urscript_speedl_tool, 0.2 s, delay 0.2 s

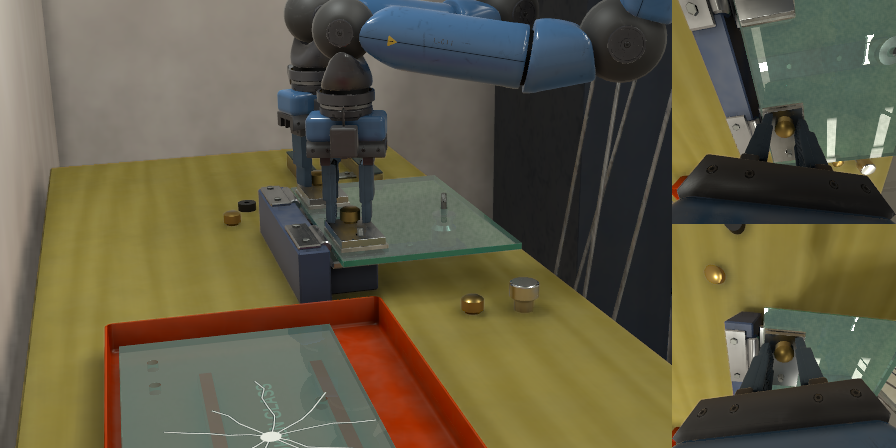R -36 367 1426, 0 100 0, 87 0 49, 33. L 6 367 1240, 0 100 0, 99 0 -10, 33. Base. Camera 454, -1 30 96, 100 3 0

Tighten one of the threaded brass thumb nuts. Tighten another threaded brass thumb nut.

speedl(in_tool([-0.001, 0.000, 0.003, 0.00, 0.00, -2.10]), a=5) # right
rq_move(166) # right
speedl(in_tool([-0.003, 0.005, 0.001, 0.00, 0.00, -2.08]), a=5) # left
rq_move(167) # left
set_base([0.000, 0.000, 0.00])
